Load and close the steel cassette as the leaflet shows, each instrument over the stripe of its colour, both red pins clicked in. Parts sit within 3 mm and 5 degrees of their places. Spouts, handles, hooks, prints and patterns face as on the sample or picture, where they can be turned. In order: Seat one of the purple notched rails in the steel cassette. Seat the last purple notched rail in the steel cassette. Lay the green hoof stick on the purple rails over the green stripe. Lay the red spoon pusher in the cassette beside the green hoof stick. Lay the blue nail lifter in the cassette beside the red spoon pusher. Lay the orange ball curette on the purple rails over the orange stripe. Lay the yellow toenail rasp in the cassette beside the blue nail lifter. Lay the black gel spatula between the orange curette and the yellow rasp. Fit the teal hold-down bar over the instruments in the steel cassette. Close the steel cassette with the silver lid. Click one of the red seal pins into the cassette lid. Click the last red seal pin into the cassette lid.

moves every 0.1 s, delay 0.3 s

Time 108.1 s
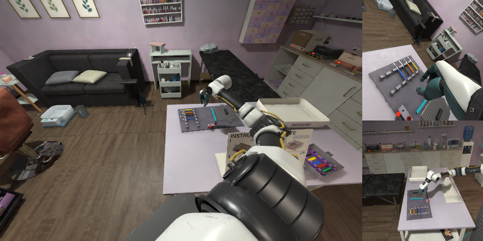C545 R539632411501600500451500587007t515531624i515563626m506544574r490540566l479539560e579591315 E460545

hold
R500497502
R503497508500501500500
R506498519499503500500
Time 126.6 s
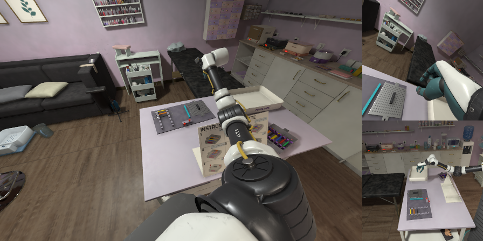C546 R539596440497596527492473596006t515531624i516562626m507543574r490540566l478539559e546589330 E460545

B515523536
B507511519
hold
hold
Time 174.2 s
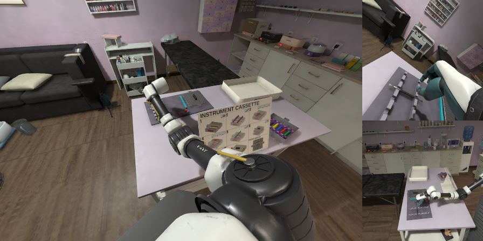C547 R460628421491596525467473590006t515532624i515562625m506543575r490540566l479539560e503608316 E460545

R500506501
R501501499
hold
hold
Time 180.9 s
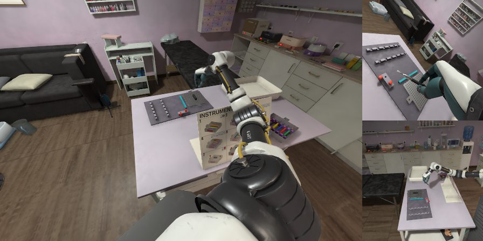C547 R530605418493599508431489571000t515536624i516556625m507545565r490541557l478541552e566588324 E460545

hold
B498496493
B495489482
B492482469
B489476458
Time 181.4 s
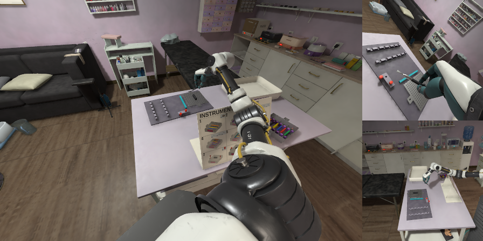C547 R530606418492599508431489571000t515536624i516556626m507545565r490541557l478541552e567588324 E460545

B486471450
B484467444
B483466441
B483466441
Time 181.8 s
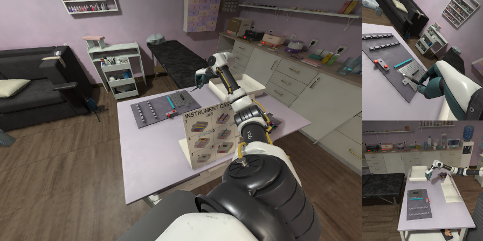C547 R531606418493599508431489571000t515536624i516556626m507545565r490541557l478541552e565588325 E460545

B485468445
B487472451
B489478460
B492484472
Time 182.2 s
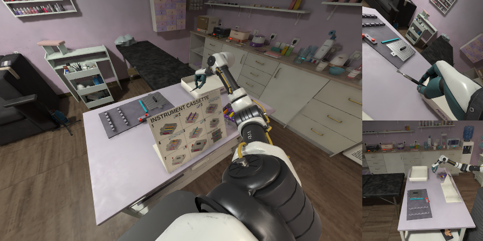C547 R530606418492599508431489571000t515536624i516556625m507545565r490541557l478541552e563588325 E460545

B496491485
hold
hold
hold
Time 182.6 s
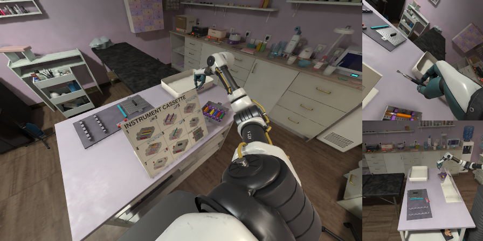C547 R529606417492599508431489571000t515536624i516556625m507545565r490541557l478541552e564588324 E460545

hold
hold
hold
hold
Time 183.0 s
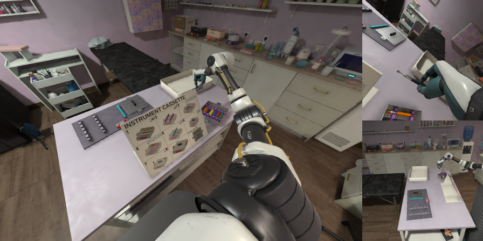C547 R530606418493599508431489571000t515536624i516556626m507545565r490541557l478541552e568588324 E460545

hold
hold
R504504498500499500500
R511512497500498499500
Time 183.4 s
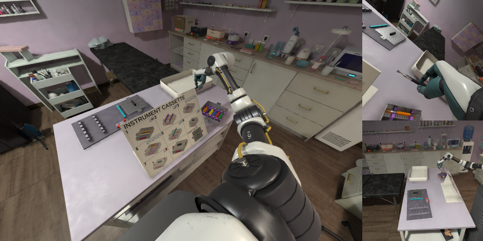C547 R530606418492599508431489571000t515536624i516556625m507545565r490541557l478541552e567588324 E460545

R522525496499497499500
R530536496498495499500
R536547495498494498500
R537554495499494498500
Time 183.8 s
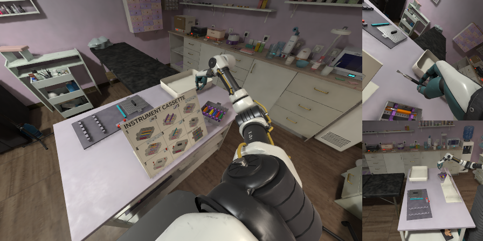C547 R533610417493599508429490570000t515536624i516556626m507545565r490541557l478541552e569588323 E460545

R534554495499494498500
R527548495499495499500
R517535496499496499500
R509521497
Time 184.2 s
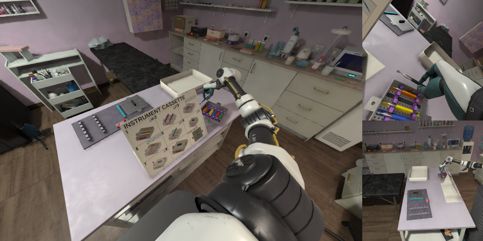C547 R548630416495600505424493564000t515536624i516556625m507545565r490541557l478541552e573588320 E460545

R503508497
hold
hold
hold
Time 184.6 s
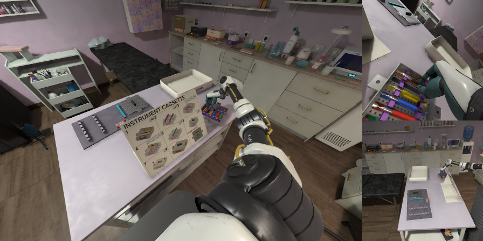C547 R554644415495600503421494561000t515536624i516556626m507545565r490541557l478541552e569591321 E460545

hold
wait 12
R499504497
R498511497500501500500
R498516497
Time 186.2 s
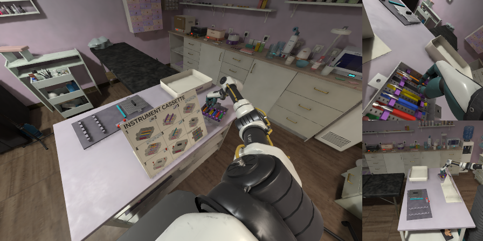C547 R555644415496600503421495561000t515536624i516556625m507545565r490541557l478541552e569591321 E460545

R498516498
R499513498
R499509497
R500503497
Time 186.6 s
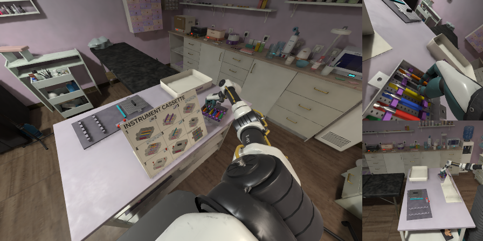C547 R554650415495600503421495562000t515536624i516556626m507545565r490541557l478541552e567593322 E460545

hold
hold
hold
hold
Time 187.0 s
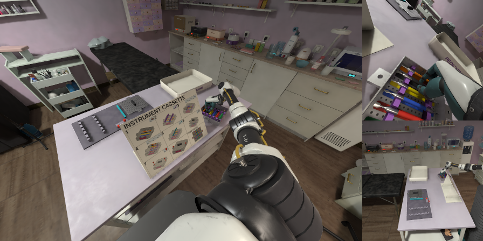C547 R554654415495600503421495562000t515536624i516556625m507545565r490541557l478541552e564594323 E460545

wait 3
Rt500507498r500501500
hold
hold
Rt500503499i501497499
Rt501500500i500499500r500499500
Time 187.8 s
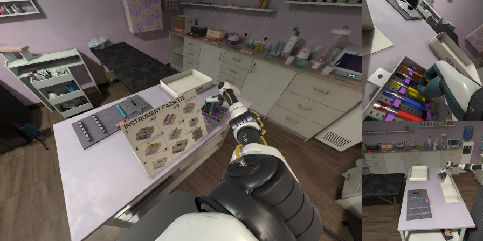C547 R554654415496600503421495562000t515536624i516556625m507545565r490542558l478541552e564594323 E460545

Rt500498500i499502500
Rt500497500i499503500
hold
Ri500502500
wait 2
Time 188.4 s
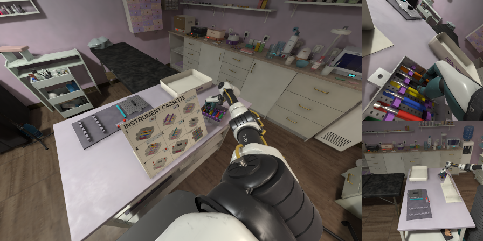C547 R554654415496600503421495562002t515534624i516557626m507545565r490541558l478541552e564594323 E460545

R500494497
R500489497t500498500
R500481498t500499500i499501500m500500501
R499473498t500501500m500499503r500500502l500499502
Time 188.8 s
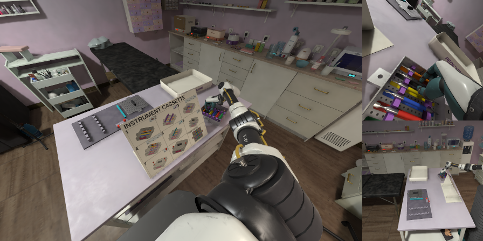C547 R554654415496600503421495562004t515533624i516559626m507545565r490541558l478541552e564594323 E460545

R497466501500502500500t500498500i499504500m500498504r500499504l501498503
R496460505499505500500m500500503l501499505
R496452510499512501500m500500502
R498446512498521501500i500502500m500500502r500500502l500500503
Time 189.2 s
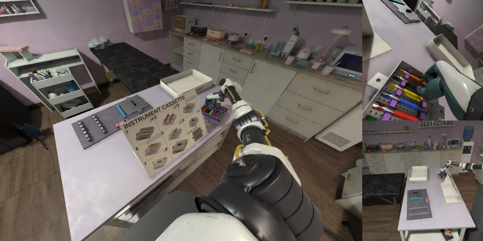C547 R554646415496600503421495562005t515533624i516560626m507544567r490541559l478540553e567592322 E460545

R502443512497527502500m500500502r500500502
R504446511497530503500m500500502r500500502l500500502
R506451509497532503500m499500502r500500502
R506455507497532503500m499500502r500500502
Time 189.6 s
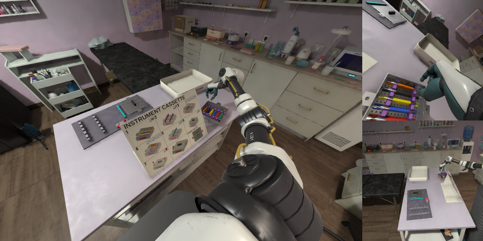C547 R553627420495600501437496577008t515530624i515563626m507543570r490540563l479539558e570588322 E460545

R507457506498531504500m500500502
R508458506499531504500m500500502
R510458505499532504500m500500502
R511458505499532504500
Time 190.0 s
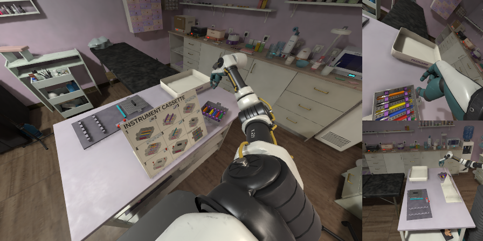C547 R556607425491600500476498597009t515530624i515564626m506543572r490540565l479539560e570584324 E460545

R512458504500532504500
R513457504501531504500
R515455503501531503500
R518454502501532503500
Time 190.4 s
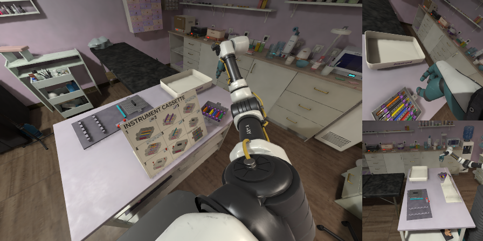C547 R561590428486599505521498598009t515530624i515564626m506543574r490540565l479539560e562581329 E460545

R520457499502530502500
R521463496502526501500
R520474494502521501500
R516488493501514501500
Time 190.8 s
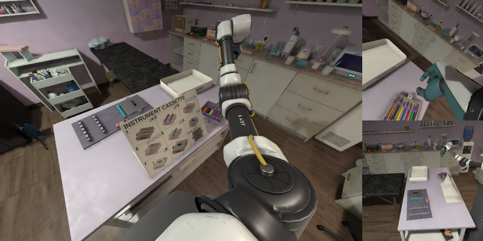C547 R568572430484598513562499578009t515530624i515564626m506543574r490540565l479539560e548570336 E460545

R510497494501507500500
hold
R500499497
hold
